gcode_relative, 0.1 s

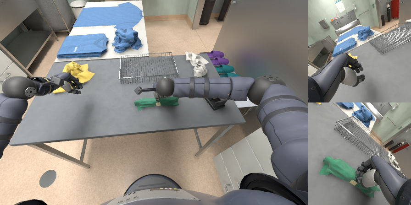R 545 -67 886, 0 0 -100, 100 0 0, 4, tips 15 37 124, 21 56 125, 4 56 125, -13 56 122, -28 59 109. L 560 301 982, 17 -25 -95, -98 0 -18, 12, tips 15 -34 124, 21 -60 126, 4 -60 125, -13 -61 121, -27 -63 109. Base. Head -6 54. Camera 123 -8 1438, 58 -6 -81, -10 -99 0

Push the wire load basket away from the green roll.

T1 G91 G1 X0.1 Y0.1 Z-1.6
T2 G91 G1 X0.0 Y0.0 Z0.0 A0.0 B0.0 C0.0 S12.3
